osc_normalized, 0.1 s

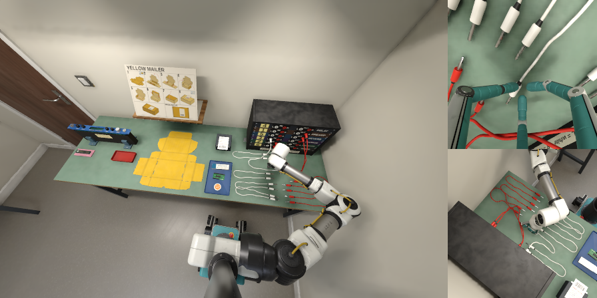R 558 -319 858, 10 -27 -96, 99 15 6, 15, tips 0 -14 200, 12 7 199, -12 7 200. Base. Camera 75 2 1861, 50 8 -86, 16 -99 -1

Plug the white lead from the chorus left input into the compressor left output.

[0.002, 0.000, 0.001, 0.000, 0.000, 0.000, 0.83, 0.000, 0.000, 0.000, 0.000, 0.000, 0.000, 0.000, 0.000, 0.000, 0.000, 0.000, 0.000]
